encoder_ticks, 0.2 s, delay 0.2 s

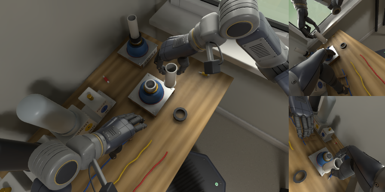R joints 36 63 -52 112 65 -97 10, 443 -88 217, 0 0 -100, 69 73 0, 31, tips 15 22 124, 24 68 126, 7 69 125, -10 42 56, -22 42 51. L joints 69 59 -74 125 89 -86 -22, 330 136 152, -3 -3 -100, -29 96 -2, 96, tips 15 19 119, 21 -113 120, 4 -113 121, -12 -114 118, -28 -111 98. Torso joints 594. Base. Camera 226 90 654, 38 -13 -91, -49 -87 -9
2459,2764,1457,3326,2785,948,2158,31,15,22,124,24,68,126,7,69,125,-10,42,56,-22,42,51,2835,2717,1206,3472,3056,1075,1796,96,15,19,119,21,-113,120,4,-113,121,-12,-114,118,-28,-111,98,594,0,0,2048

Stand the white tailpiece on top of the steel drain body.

2339,2818,1438,3214,2748,1004,2189,16,16,33,123,23,61,124,6,63,124,-10,44,55,-21,42,52,2835,2716,1205,3473,3055,1076,1797,96,15,20,119,21,-113,120,4,-113,122,-12,-114,118,-28,-110,98,594,0,0,2048
